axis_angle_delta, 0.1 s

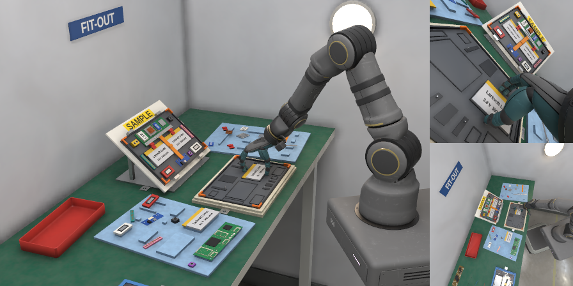R 307 -345 28, -1 -3 -100, 84 -54 1, 56, tips 13 4 104, 18 73 105, 3 73 105. Base. Camera 618 1064 764, -12 -90 -41, -99 15 -3

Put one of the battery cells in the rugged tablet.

position: 0.0 0.0 0.0; gripper: 6.1; thumb: 0.0 -0.2 0.0; index: 0.0 0.3 0.0; middle: 0.0 0.3 0.0
base: 0.0 0.0 0.0
